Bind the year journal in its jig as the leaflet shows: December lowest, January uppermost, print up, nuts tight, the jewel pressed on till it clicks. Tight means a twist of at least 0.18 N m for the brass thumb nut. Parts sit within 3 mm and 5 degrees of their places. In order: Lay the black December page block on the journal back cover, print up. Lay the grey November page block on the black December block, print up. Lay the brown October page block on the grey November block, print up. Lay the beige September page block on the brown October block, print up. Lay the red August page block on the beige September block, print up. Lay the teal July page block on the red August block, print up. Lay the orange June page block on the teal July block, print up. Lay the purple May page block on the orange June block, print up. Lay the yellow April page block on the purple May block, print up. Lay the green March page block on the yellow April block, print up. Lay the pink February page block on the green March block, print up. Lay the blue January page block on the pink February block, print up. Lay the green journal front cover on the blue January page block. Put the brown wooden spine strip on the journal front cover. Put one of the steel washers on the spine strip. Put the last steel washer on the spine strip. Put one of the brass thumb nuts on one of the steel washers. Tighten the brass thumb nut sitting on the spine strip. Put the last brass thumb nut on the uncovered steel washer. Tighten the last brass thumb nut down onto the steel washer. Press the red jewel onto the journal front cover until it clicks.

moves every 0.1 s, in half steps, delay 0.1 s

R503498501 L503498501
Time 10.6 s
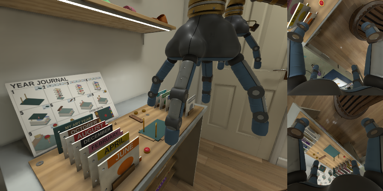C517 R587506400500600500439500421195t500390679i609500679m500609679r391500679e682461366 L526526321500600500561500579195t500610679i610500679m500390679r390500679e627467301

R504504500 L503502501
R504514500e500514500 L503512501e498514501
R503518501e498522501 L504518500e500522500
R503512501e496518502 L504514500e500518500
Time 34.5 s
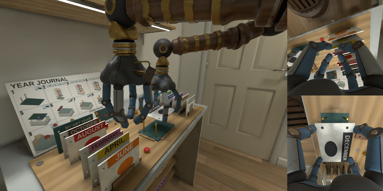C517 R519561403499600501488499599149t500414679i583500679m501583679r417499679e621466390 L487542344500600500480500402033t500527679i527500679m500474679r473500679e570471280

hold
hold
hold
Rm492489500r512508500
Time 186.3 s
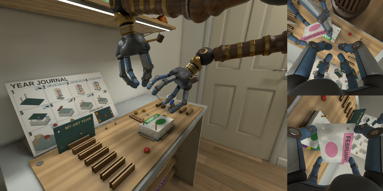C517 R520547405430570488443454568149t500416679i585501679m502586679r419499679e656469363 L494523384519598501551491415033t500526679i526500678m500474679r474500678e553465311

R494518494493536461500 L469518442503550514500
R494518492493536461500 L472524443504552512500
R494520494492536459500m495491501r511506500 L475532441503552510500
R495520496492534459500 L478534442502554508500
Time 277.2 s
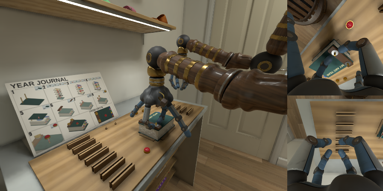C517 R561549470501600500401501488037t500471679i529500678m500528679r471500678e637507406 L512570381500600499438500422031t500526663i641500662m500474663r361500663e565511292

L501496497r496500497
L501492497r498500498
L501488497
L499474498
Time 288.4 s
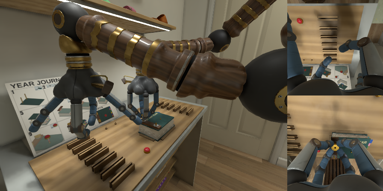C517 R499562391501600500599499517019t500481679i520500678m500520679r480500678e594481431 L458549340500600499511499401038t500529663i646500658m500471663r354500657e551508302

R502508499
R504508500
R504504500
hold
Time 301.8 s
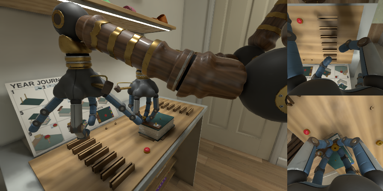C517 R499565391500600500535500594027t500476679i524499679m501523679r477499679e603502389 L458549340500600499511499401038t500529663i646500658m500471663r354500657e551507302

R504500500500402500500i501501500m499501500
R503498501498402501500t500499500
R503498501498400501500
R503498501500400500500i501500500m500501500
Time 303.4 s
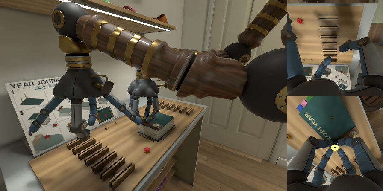C517 R499565391500600500458500409030t500475679i525500679m500525679r475500679e602497407 L458549340500600499511499401038t500529663i646500658m500471663r354500657e551508302

R502498499498398501500
R503496501498396501500
R503498501500394500500
R503498501500392500500
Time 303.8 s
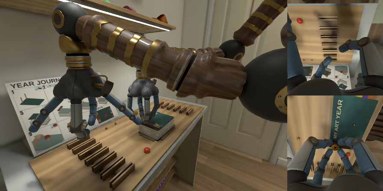C517 R498565391500600500535500406030t500475679i525500679m500525679r475500679e600494415 L458549340500600499511499401038t500529663i646500658m500471663r354500657e551508302

R503498501499392498500e480466547
R502498499497392499500
R503498501498392501500
R503496501498396501500
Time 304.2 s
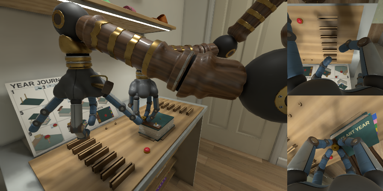C517 R498565391500600500593500463030t500475679i525500679m500525679r475500679e597487424 L458549340500600499511499401038t500529663i646500658m500471663r354500657e551508302

R503496501499430498500
R502496499499472498500
hold
hold
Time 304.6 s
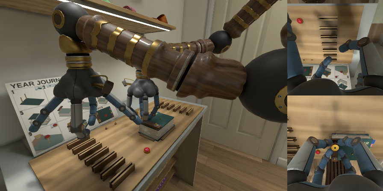C517 R499565391501600500599499515030t500475679i525500679m500525679r475500679e594482430 L458549340500600499511499401038t500529663i646500658m500471663r354500657e551508302

Rt500501500i499500500m500498499r501500500
R503500501500504500500t500504500i496500500m500494499r505500500
Rt500504500m500495500
Rt500504500i495500500m500496500r505500500
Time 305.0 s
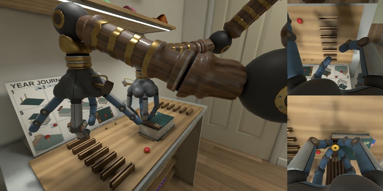C517 R499565391501600500599499513025t500478679i523500679m500522679r478500679e594482430 L458549340500600499511499401038t500529663i646500658m500471663r354500657e551508302

R502498499499502503500t500499500i495500500m500501500r501500500
R503498501499504503500t500502499i497500498m500496498r504500498
R504500500500506500500t500507496i491500494m500489494r511500494
R502500499500510500500t500509496i488500493m500486493r514500493
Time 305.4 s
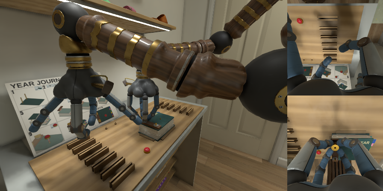C517 R499565391500600500599500511023t500479679i521500679m500522679r479500679e595483430 L458549340500600499511499401038t500529663i646500658m500471663r354500657e551508302

R502498499500524500500
R502498499500542500500
R502498499502570499500t500508496i488501494m499487494r513499493
R502498499502594499500t500509495i485502492m498484492r515498492
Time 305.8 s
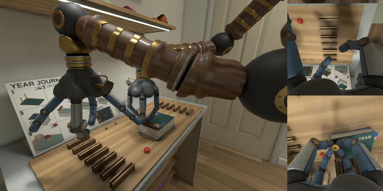C517 R498565391500600500599499486021t500480678i521499678m501521678r480501679e596485427 L458549340500600499511499401038t500529663i646500658m500471663r354500657e551508302

R502498499501604502500t500511494i483502491m498482491r517498491
R504498498501606502500t500510494m498482490
R504498498500606500500r516498491
R502498499502606499500i483503491
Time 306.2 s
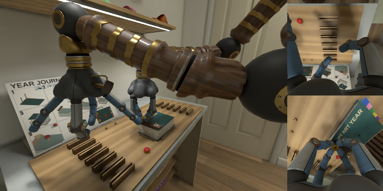C517 R499565391500600499560499420020t500480678i521498678m501520678r481501678e599491419 L458549340500600499511499401038t500529663i646500658m500471663r354500657e551508302

R502498499502604499500
R502498499503604501500
R502498499503606501500
R504498498500606500500
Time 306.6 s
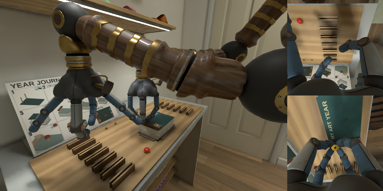C517 R498565391500600500483500401020t500480678i521498678m501520678r481501678e601496410 L458549340500600499511499401038t500529663i646500658m500471663r354500657e551508302

R504498498500604500500e499508478
R502498499502602499500i484504491m497484491r516497491
R502498499503600501500
R502498499501600502500
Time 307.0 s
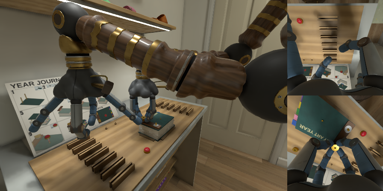C517 R499565391501600500418501443020t500480678i520498678m501519678r481500678e602498404 L458549340500600499511499401038t500529663i646500658m500471663r354500657e551508302

R502498499500600500500
R502498499500600500500
R502498499501600502500
R502498499501600502500
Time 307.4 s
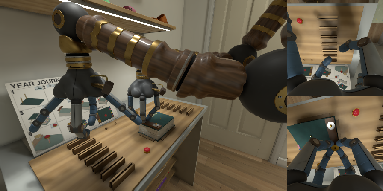C517 R499565391501600500401501516020t500480678i520499678m500520678r481500678e602500398 L458549340500600499511499401038t500529663i646500658m500471663r354500657e551508302

R502498499500600500500
R502498499500602500500t501511494i485504492m499484491
R502498499500602500500
R502498499501600502500e497498490
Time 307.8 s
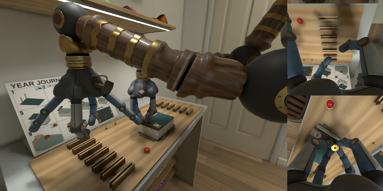C517 R499565391501600500440501580020t500480678i520499678m500520678r480500678e603501393 L458549340500600499511499401038t500529663i646500658m500471663r354500657e551508302

R502498499503600501500
R502498499500600500500
R502498499500598500500
R502498499501596502500
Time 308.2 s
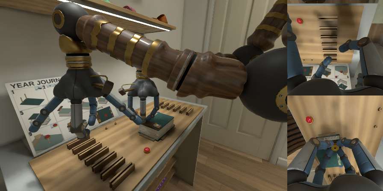C517 R499565391501600500513500599020t500480678i520499678m500520678r480500678e603501390 L458549340500600499511499401038t500529663i646500658m500471663r354500657e551507302

R502498499501596502500
R502498499500596500500
R502498499500596500500
R502498499501596502500
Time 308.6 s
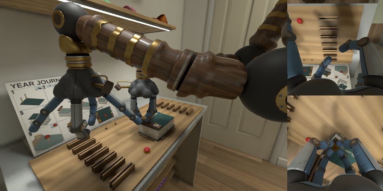C517 R499565391501600500576500565020t500480678i520500678m500520678r480500678e602502387 L458549340500600499511499401038t500529663i646500658m500471663r354500657e551507302

R502498499501578502500
R502498499500538500500
hold
R502498499500500500500
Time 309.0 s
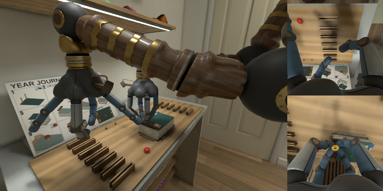C517 R499565391500600500597500526020t500480678i520500678m500520678r481500678e603502384 L458549340500600499511499401038t500529663i646500658m500471663r354500657e551507302

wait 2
R503498501500498500500t500506497i492502496m499490495r509499495
R503498501500494500500t500501500i499500500m500499500r501500500
R502498499500488500500t500499500i501500500m500501500r499500500
R502498499500478500500t500499500i501500500m500501500r499500500
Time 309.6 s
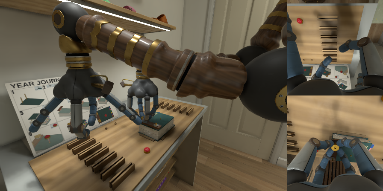C517 R499565391501600500596499527021t500480678i521499678m500521679r480500679e602502385 L458549340500600499511499401038t500529663i646500658m500471663r354500657e551507302

R503498501500448500500t500498499i501500499m500501499r498500499
R503498501501418502500i501500499m500501499
R501498502499404503500e498498522
R503500501500402500500
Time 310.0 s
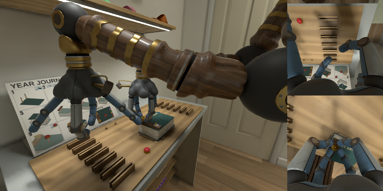C517 R498565391500600500579500561025t500478677i523500678m500523678r478500678e603502386 L458549340500600499511499401038t500529663i646500658m500471663r354500657e551507302

R504498503500402500500
R504498500499402498500
R502498499497402499500
R503500501498402501500t500499501m500501501r498500501
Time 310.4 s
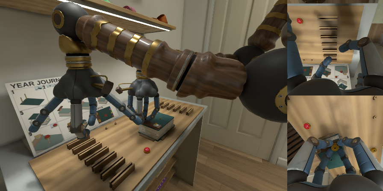C517 R499565391500600500515499599026t500477677i523500678m500523678r477500678e603502390 L458549340500600499511499401038t500529663i646500658m500471663r354500657e551508302

R503498501500402500500t500498501i501500501
R504498498500402500500
R503498501500402500500i501500501m500501500
R503498501500402500500e494494526
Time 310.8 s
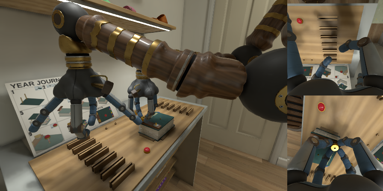C517 R499565391500600500444500583029t500476678i524500679m500524679r476500679e603501393 L458549340500600499511499401038t500529663i646500658m500471663r354500657e551508302

R503498501500402500500
R504498503499402498500
R502498499497402499500
R503498501498402501500
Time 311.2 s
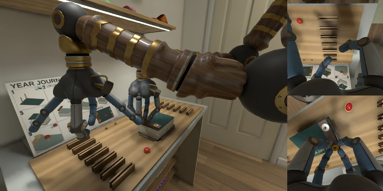C517 R499565391500600500402500522030t500475678i525500679m500525679r475500679e603500397 L458549340500600499511499401038t500529663i646500658m500471663r354500657e551508302

R503498501500400500500
R503498501500398500500
R502498499500398500500e491486534
R503498501500398500500
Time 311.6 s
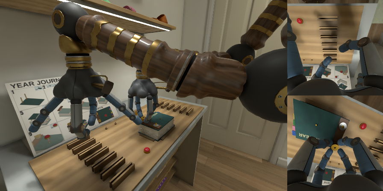C517 R499565391500600500415500448030t500475678i525500679m500525679r475500679e602499402 L458549340500600499511499401038t500529663i646500658m500471663r354500657e551508302

R504498503500398500500
R503498501499398498500
R502498499499396498500
R502498499498396501500
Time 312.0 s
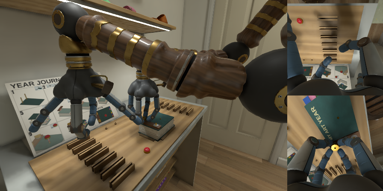C517 R499565391500600501476501403030t500475678i525500679m500525679r475500679e601496409 L458549340500600499511499401038t500529663i646500658m500471663r354500657e551508302

R503498501498398501500
R503498501500396500500
R503498501500394500500
R503498501497392499500e483468548
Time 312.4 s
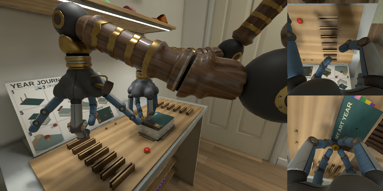C517 R498565391500600501553500415030t500475678i525500679m500525679r475500679e600493416 L458549340500600499511499401038t500529663i646500658m500471663r354500657e551508302

R504496498497392499500
R503496501500394500500
R503498501498396501500
R503498501497430499500
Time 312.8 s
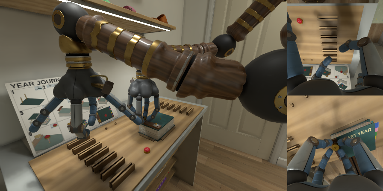C517 R499565391500600501598500481030t500475678i525500679m500525679r475500679e596486426 L458549340500600499511499401038t500529663i646500658m500471663r354500657e551508302

R503498501499472498500
hold
hold
R502498499498504501500t500501501i498500500m500498500r502500500
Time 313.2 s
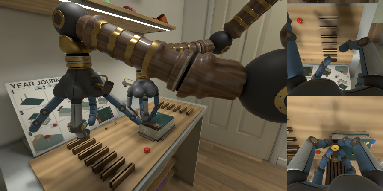C517 R499565391501600500599499514030t500475678i525500679m500525679r475500679e595483429 L458549340500600499511499401038t500529663i646500658m500471663r354500657e551508302

Rt500504501i495500500m500495500r505500500
Rt500505500i495500500r506500500
R504498500500502500500t500506500i494500500m500495500r506500500
Rt500506500i499500500m500499500r503500500
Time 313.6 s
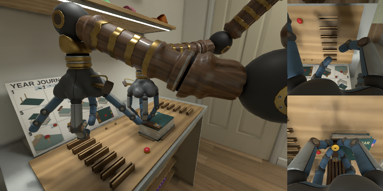C517 R498565391501600500599499512023t500479679i522500679m500522679r479500679e595483429 L458549340500600499511499401038t500529663i646500658m500471663r354500657e551508302

R503500501501504502500t500503498i495500497m500496497r505500497
R503500501500506500500t500507495i488501493m500489494r512500493
R504500500500510500500t500511493i482500490m500482491r518500490
R502500499500524500500t500512493i482501490m499482490r519500489
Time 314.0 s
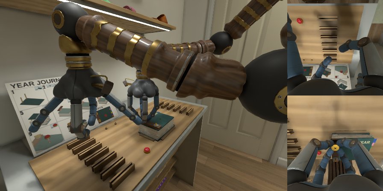C517 R499565391500600500600500509020t500481679i520500679m500521679r481500679e595483429 L458549340500600499511499401038t500529663i646500658m500471663r354500657e551508302

R503498501500542500500m499483491
R503498501502570499500
R503498501502594499500r517499490
R502498499501604502500i482502490
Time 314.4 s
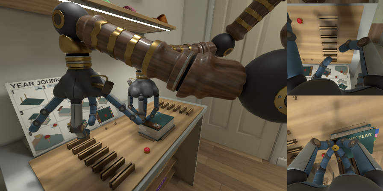C517 R499565391501600500597499476018t500481678i520499679m501520678r481501679e597487425 L458549340500600499511499401038t500529663i646500658m500471663r354500657e551508302

R504498498501606502500
R504498498502604499500
R502498499502604499500
R502498499503606501500
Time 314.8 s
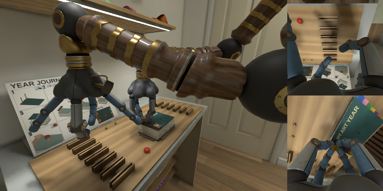C517 R499565391501600499551499414018t500481678i520499679m501520678r482501679e600493416 L458549340500600499511499401038t500529663i646500658m500471663r354500657e551508302

R502498499501606502500
R502498499501604502500m497483491r517498491
R502498499502604499500
R502498499502604499500e497504477
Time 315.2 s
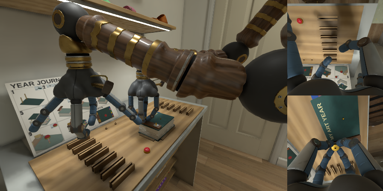C517 R499565391500600499473500404018t500481678i520499679m501520678r482501678e602497408 L458549340500600499511499401038t500529663i646500658m500471663r354500657e551508302

R502498499501602502500
R502498499501600502500
R502498499500600500500
R502498499500600500500
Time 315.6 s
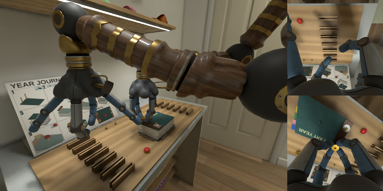C517 R499565391500600500413500451018t500481678i519499679m501519678r481500679e603499402 L458549340500600499511499401038t500529663i646500658m500471663r354500657e551508302

R502498499502600499500
R502498499502600499500
R502498499501600502500
R502498499501600502500
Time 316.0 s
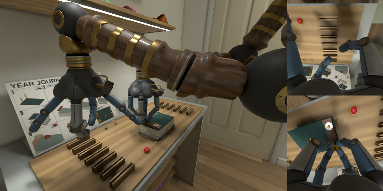C517 R499565391501600500403501525018t500481678i519499679m500519678r481500679e602500396 L458549340500600499511499401038t500529663i646500658m500471663r354500657e551508302

R502498499500600500500
R502498499500600500500
R502498499501602502500e495500491
R502498499501602502500
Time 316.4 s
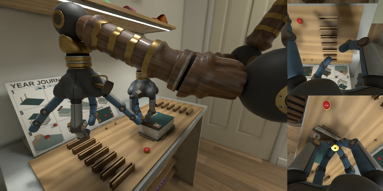C517 R499565391501600500448501585018t500481678i519499679m500519678r481500679e603501392 L458549340500600499511499401038t500529663i646500658m500471663r354500657e551508302

R502498499500600500500
R502498499500596500500
R503498501501596502500
R502498499501596502500
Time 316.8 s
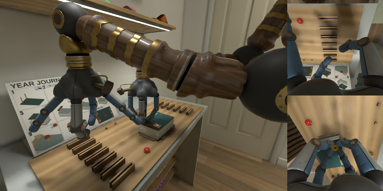C517 R499565391501600500513500599018t500481678i519499679m500519678r481500679e602502389 L458549340500600499511499401038t500529663i646500658m500471663r354500657e551508302

R502498499500596500500
R503498501500596500500i483503491m499484491r518498490
R503498501500596500500
R502498499502578499500
